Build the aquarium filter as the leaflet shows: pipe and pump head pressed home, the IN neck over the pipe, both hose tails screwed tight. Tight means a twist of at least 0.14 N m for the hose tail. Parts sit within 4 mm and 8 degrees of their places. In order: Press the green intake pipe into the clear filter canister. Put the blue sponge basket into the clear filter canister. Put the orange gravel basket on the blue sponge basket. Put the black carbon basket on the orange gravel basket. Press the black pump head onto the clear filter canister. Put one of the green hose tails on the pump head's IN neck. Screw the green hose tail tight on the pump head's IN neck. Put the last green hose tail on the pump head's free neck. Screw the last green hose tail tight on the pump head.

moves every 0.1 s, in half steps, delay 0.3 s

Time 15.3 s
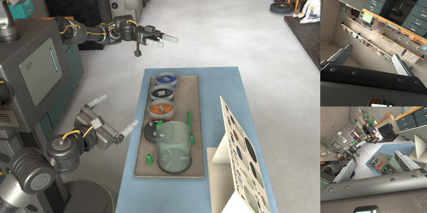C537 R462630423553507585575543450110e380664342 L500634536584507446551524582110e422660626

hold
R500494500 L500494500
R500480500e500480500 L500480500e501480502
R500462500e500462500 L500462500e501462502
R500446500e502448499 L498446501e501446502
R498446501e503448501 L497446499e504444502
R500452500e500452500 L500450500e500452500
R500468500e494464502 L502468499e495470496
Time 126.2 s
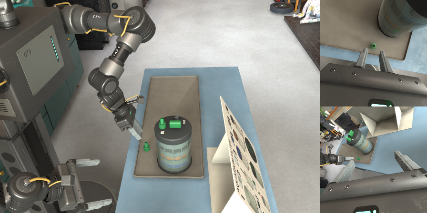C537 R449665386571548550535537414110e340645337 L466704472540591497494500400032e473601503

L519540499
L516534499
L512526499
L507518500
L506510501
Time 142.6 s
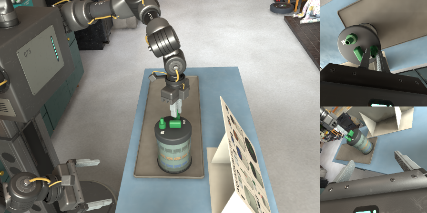C537 R449665386571548550535537414110e340645337 L502672466500600500543500590019e477585519

L501498502500382500500e498494497
L500498500500382500500e499496498
L500500500500382500500e498494497
L498500501500382500500e500500500
L498500501500382500500e500500500
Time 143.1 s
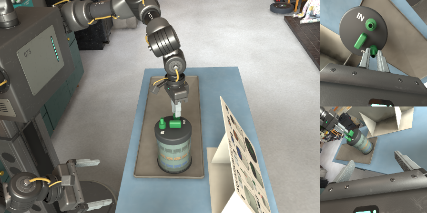C537 R449665386571548550535537414110e340645337 L503672466500600500450500586019e477584519

L500500500500382500500e500500500
L500500500500382500500e499500498
L500500500498386501500e501502502
L500500500498400501500e500500500
L501500502500424500481e498494501
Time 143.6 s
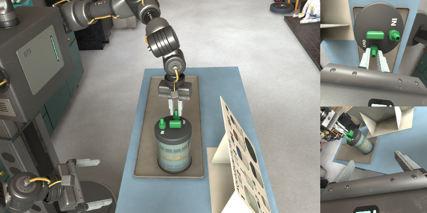C537 R449665386571548550535537414110e340645337 L502672466501600500400501508019e477585519

L501500502500478500500
L498498501500534500500
L500498500500584500500
L500500500500610500500
L500500500500622500500e488470489
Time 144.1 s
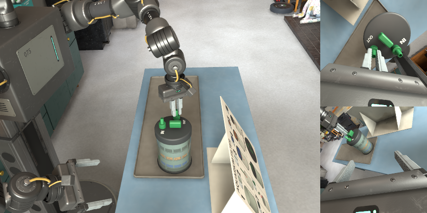C537 R449665386571548550535537414110e340645337 L502672466500600500405500468011e476583519

L500500500500624500500
L500498500500626500500
L500498500500624500500e491482494
L500498500500626500500e496494498
L500498500500626500500e500502500
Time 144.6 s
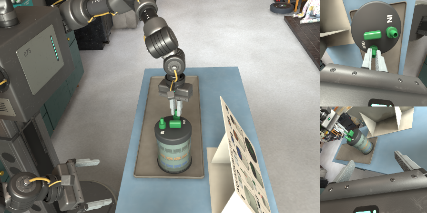C537 R449665386571548550535537414110e340645337 L502672466500600500419500559011e474577517

L500498500499626498500
L498498501499626498500e499496498
L498498501499626498500e500498500
L500498500500624500500e501502502
L500498500500626500500e500500500
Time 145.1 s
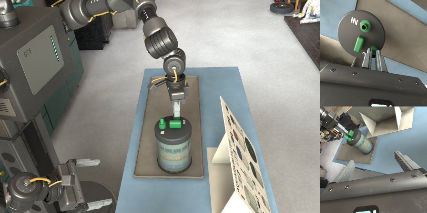C537 R449665386571548550535537414110e340645337 L502672466500600500508500600011e473576516

L500498500499626498500e500500500
L500498500499626498500e499498503
L500498500500624500500e499498503
L500498500499626498500e501498502
L501498502499626498500e502500503
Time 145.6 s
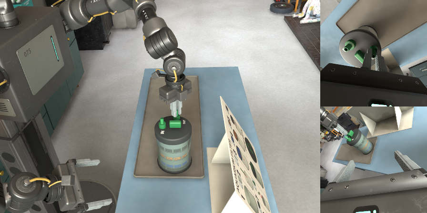C537 R449666386571548550535537414110e340645337 L502672466500600500584500554011e473576516

L501498502500626500500e501500504
L501498502500626500500e501502502
L500498500500626500500e498498501
L500498500500622500500
L500498500500606500500
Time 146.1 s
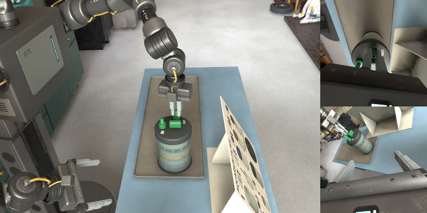C537 R449666386571548550535537414110e340645337 L502672466500600500590500456011e473576516

L501498502500586500515
L501498502500552500507
L501498502500522500500
hold
hold
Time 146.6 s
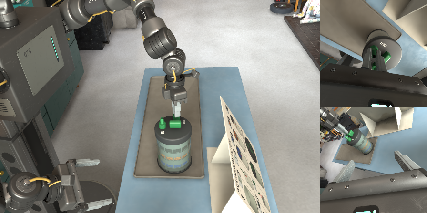C537 R449665386571548550535537414110e341645337 L502672466500600500525500403011e472574515

hold
L498500501500500500500
hold
hold
L500500500
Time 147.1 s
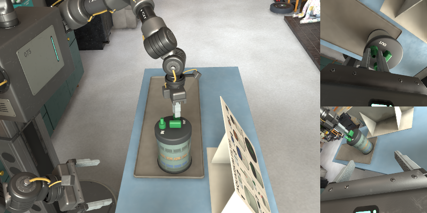C537 R449665386571548550535537414110e341645337 L503672466500600500521500402018e471573515

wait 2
L500500500500474500500
L500500500500444500500
L500500500500410500500
L498500501500390500500
L499500503500378500500
L498500501500376500500
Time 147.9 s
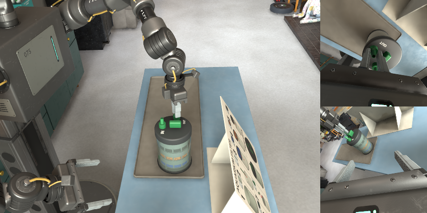C537 R449665386571548550535537414110e340645337 L502672466500600500542500409018e473575516

L501498502500376500500
L500500500500376500500
L500500500500376500500
L500500500500376500500e508522504
L500500500500376500500e505514504
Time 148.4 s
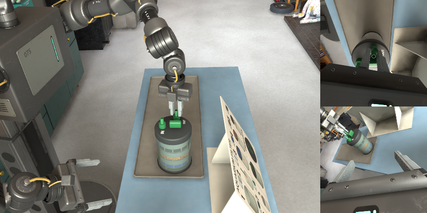C537 R449665386571548550535537414110e340645337 L502672466500600500599500485018e476582518

L500500500500376500500e500500500
L500500500500378500500e498494497
L500498500500376500500
L500498500500376500500e500500500
L500500500500376500500e499498503
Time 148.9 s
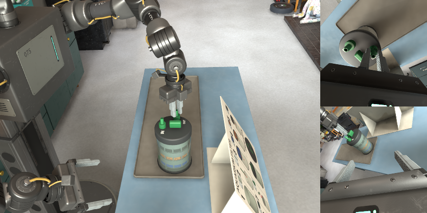C537 R449665386571548550535537414110e340645337 L503672466500600500565500576018e477585519

L500500500500376500500e499496498
L498500501500378500500e500500500
L498500501500378500500e500500500
L501500502500376500500e500500500
L501500502500376500500e500498500
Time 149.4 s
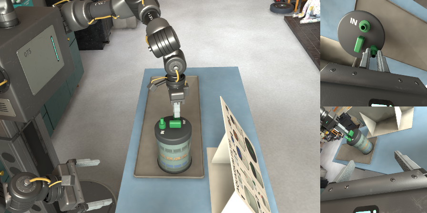C537 R449665386571548550535537414110e340645337 L503672466500600500471500596018e477585519

L501500502500374500500e500500500
L498500501500376500500e499500496
L500498500500380500500e500502500
L500500500500396500500e499498498
L500500500498420501481
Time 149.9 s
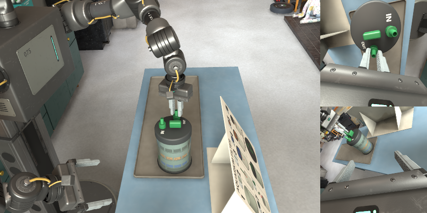C537 R449665386571548550535537414110e340645337 L503672466500600500407500536018e477585519

L498500501500476500500
L498500501500532500500
L500500500500584500500e492478491
L500500500500610500500
L500500500500622500500
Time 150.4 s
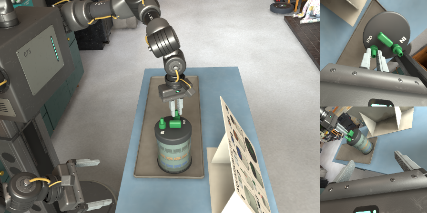C537 R449665386571548550535537414110e340645337 L502672466500600500405500468011e477585519

L500500500500624500500
L500500500500624500500
L500500500502624499500
L500500500502624499500e491484494
L500500500500624500500
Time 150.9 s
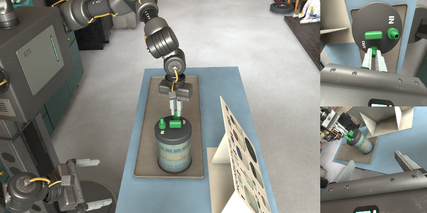C537 R449665386571548550535537414110e340645337 L502672466500600500416500554011e474579517

L500500500500624500500e499498503
L500500500500624500500e502504503
L500500500499624498500
L500500500500626500500e499498503
L500500500500624500500e502504503
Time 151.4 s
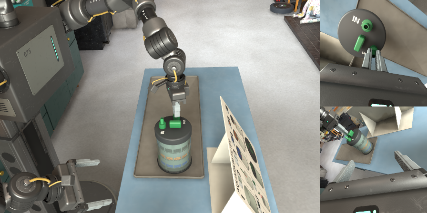C537 R449665386571548550535537414110e340645337 L502672466500600500501500600011e473577516

L500500500500624500500e503506505
L500500500500624500500
L498500501500624500500e498496501
L500500500500622500500e501502502
L501500502500622500500e502502503
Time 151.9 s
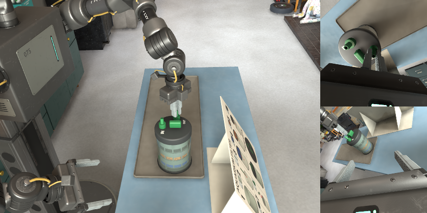C537 R449665386571548550535537414110e340645337 L503672466500600500580500560011e473577516

L500500500500626500500e500500500
L500500500500626500500e499500503
L500500500500624500500
L500500500500620500500
L500500500500606500500
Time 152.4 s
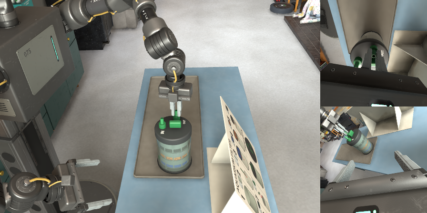C537 R449665386571548550535537414110e340645337 L502673466500600500593500464011e473576516

L501500502500584500515
L501500502500552500508
hold
hold
hold
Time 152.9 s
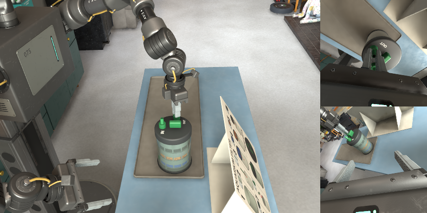C537 R449665386571548550535537414110e340645337 L502673466500600500524500403011e471573514

hold
L497498499500472500500
L497500499500444500500
L500500500500410500500
L501500502500392500500
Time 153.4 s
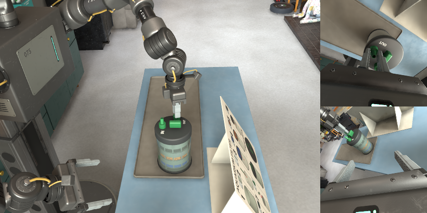C537 R449665386571548550535537414110e340645337 L502673466500600500524500403019e471573514

L501500502500380500500
L501500502500378500500
L500500500500378500500
L500500500500378500500
L500500500500378500500
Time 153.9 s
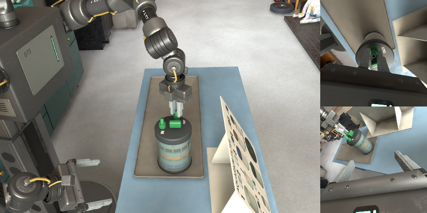C537 R449665386571548550535537414110e340645337 L502673466500600500589500454019e474578517

L500500500500376500500
L500500500500376500500e507518503
L498502501500378500500e504510502
L500500500500378500500e500502500
L500500500500378500500e499500498
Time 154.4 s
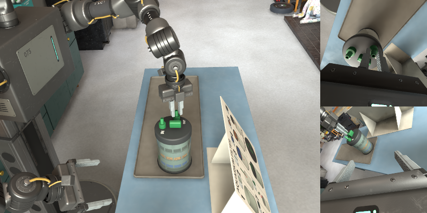C537 R449665386571548550535537414110e340645337 L502673466500600500586500551019e477585519

L500498500500376500500
L500498500500376500500e500498500
L499500503500376500500e500498500
L499500503500378500500e499496498
L498500501500378500500e499498498
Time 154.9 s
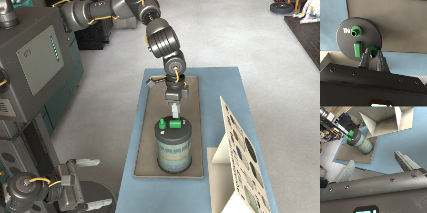C537 R449665386571548550535537414110e340645337 L503672466500600500503500600019e477586519

L500500500500378500500e500502500
L500500500500378500500e499500498
L500500500498376501500e500498500
L500500500498376501500
L500498500500378500500e500500500
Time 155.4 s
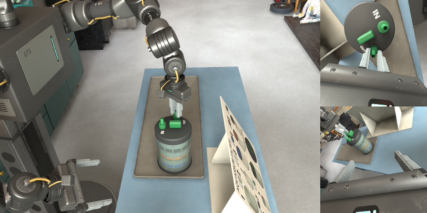C537 R449665386571548550535537414110e340645337 L502673466500600500424500565019e477585519

L500500500500396500500
L500500500500422500481e498494497
L498500501500476500500
L499500503500534500500
L498500501500584500500
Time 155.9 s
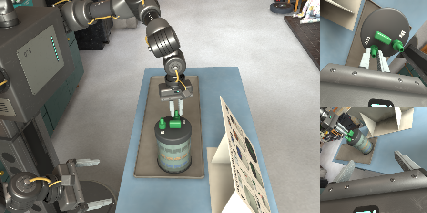C537 R449665386571548550535537414110e340645337 L503672466500600500403500477019e477585519

L500500500500610500500e489472491
L500500500500620500500
L500500500500624500500
L500500500502624499500
L501500502502624499500
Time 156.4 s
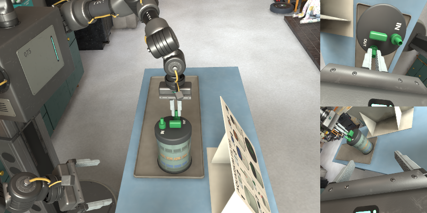C537 R449665386571548550535537414110e340645337 L502673466500600499405500530011e475581518

L501500502500624500500e495490496
L501500502500622500500
L501500502500624500500e500500500
L501500502499624498500e501500502
L501500502499622498500e502502503
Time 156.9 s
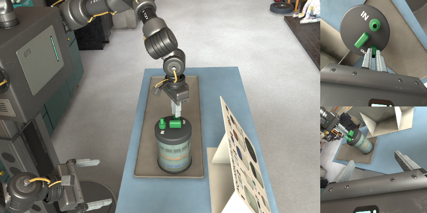C537 R449665386572548550535537414110e340645337 L502673466500600500465500594011e473577516

L500500500499624498500e500500500
L500500500499624498500e502502503
L500500500500624500500e502504503
L500500500500624500500e501500502
L500500500499624498500e500498500
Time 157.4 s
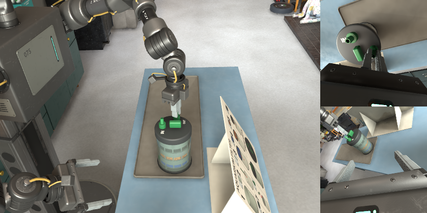C537 R449665386571548550535537414110e340645337 L502673466500600500569500573011e473577516

L500500500499624498500e500498500
L500500500500626500500e498498501
L500500500500624500500e499498498
L500500500500626500500e500500500
L500500500500624500500
